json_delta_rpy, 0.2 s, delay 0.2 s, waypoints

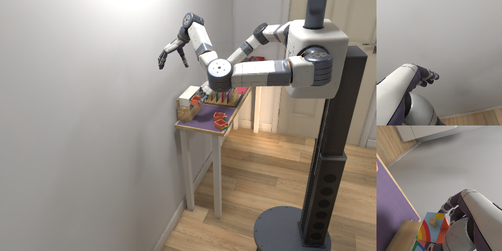R 568 -403 155, 59 -17 -79, 28 96 0, 33, tips 15 14 124, 15 78 125, 6 45 63, -11 42 56, -22 42 51. L 643 -46 522, 0 0 -100, -100 0 0, 96, tips 15 12 123, 21 -106 124, 4 -106 125, -13 -107 122, -28 -104 102. Camera 353 1278 1020, 16 -84 -53, -99 -14 -7

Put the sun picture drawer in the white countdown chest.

{"right": {"position": {"x": 2.8, "y": -1.5, "z": 0.0}, "rotation": {"roll": 0.4, "pitch": 0.8, "yaw": 0.0}, "grip": 0.18, "thumb": {"thumb_x": 0.8, "thumb_y": 17.9, "thumb_z": -2.1}, "index": {"index_x": 1.6, "index_y": -18.5, "index_z": -2.9}, "middle": {"middle_x": 0.0, "middle_y": 0.1, "middle_z": 0.0}, "ring": {"ring_x": -0.2, "ring_y": 0.3, "ring_z": -0.3}, "little": {"little_x": 0.4, "little_y": 0.0, "little_z": 0.0}}, "left": {"position": {"x": -1.2, "y": -0.2, "z": 0.0}}}
